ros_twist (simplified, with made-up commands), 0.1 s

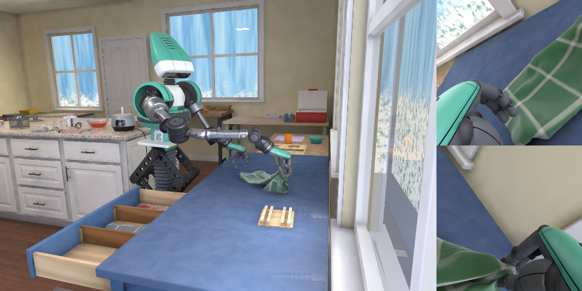R 693 -291 923, 16 1 -99, 90 41 15, 0, tips 15 40 126, 25 50 126, 7 52 127, -10 43 56, -22 42 51. L 438 -60 884, 10 7 -99, -86 -50 -12, 36, tips 15 -22 124, 24 -72 125, 6 -72 125, -10 -41 66, -21 -39 60. Base. Camera 849 -1639 1329, -31 93 -20, 95 31 -3

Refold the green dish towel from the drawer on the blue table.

right_twist: {linear: {x: 0.000, y: 0.000, z: 0.000}, angular: {x: 0.00, y: 0.00, z: 0.00}}
right_gripper: {position: 0.000}
right_thumb: {thumb_x: 0.000, thumb_y: 0.000, thumb_z: 0.000}
right_index: {index_x: 0.000, index_y: 0.000, index_z: 0.000}
right_middle: {middle_x: 0.000, middle_y: 0.000, middle_z: 0.000}
right_ring: {ring_x: 0.000, ring_y: 0.000, ring_z: 0.000}
right_little: {little_x: 0.000, little_y: 0.000, little_z: 0.000}
left_twist: {linear: {x: 0.002, y: -0.005, z: -0.027}, angular: {x: -0.04, y: 0.07, z: 0.05}}
left_gripper: {position: 0.036}
left_thumb: {thumb_x: 0.000, thumb_y: 0.000, thumb_z: 0.000}
left_index: {index_x: 0.000, index_y: 0.000, index_z: 0.000}
left_middle: {middle_x: 0.000, middle_y: 0.000, middle_z: 0.000}
left_ring: {ring_x: 0.000, ring_y: 0.000, ring_z: 0.000}
left_little: {little_x: 0.000, little_y: 0.000, little_z: 0.000}
cmd_vel: {linear: {x: 0.000, y: 0.000}, angular: {z: 0.00}}
